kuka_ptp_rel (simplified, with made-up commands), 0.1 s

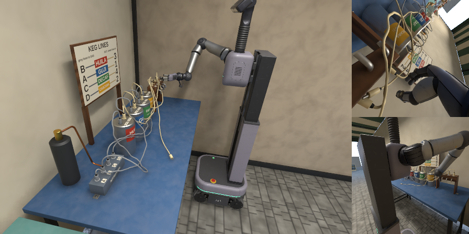R joints 111 33 29 115 -38 66 -113, 576 -74 270, 98 -20 -7, 21 97 12, 28, tips 18 17 105, 20 58 105, 6 58 105, -8 34 56. Torso joints 816. Base. Camera 232 1335 726, 13 -87 -48, -98 -18 5

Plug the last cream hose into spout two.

GRIP(24.6)
SET_thumb({thumb_x -0.4, thumb_y 1.3, thumb_z -0.1})
